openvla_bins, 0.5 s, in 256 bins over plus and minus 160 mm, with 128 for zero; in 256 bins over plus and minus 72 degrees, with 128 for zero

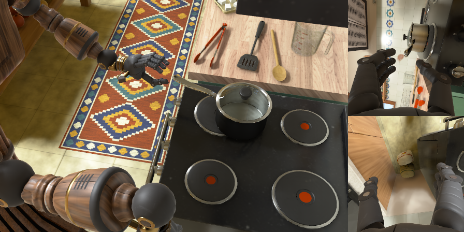R -36 306 875, -1 65 76, 34 -71 62, 126, tips 0 -75 145, 23 74 147, 0 74 147, -23 74 147. L -39 -146 1407, 88 26 -39, 10 70 71, 46, tips 0 32 145, 23 -31 146, 0 -31 147, -23 -31 147. Camera 1977, 1 -65 -76

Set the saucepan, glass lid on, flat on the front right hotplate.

128 128 128 128 128 128 255 128 128 128 128 128 128 128 128 128 128 128 128 131 127 123 128 128 129 94 128 128 128 128 128 128 128 128 128 128 128 128
